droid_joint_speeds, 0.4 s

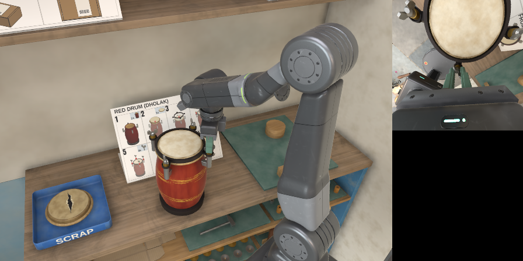R joints -4 17 99 0 64 144, 440 -40 293, 0 0 -100, 64 -77 -1, 13. Torso joints 474. Base. Camera -112 510 967, 59 -52 -62, -66 -75 0

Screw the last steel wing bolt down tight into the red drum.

[0.00, 0.00, 0.00, 0.00, 0.00, 0.00, 0.61, 0.000, 0.000, 0.000, 0.000]
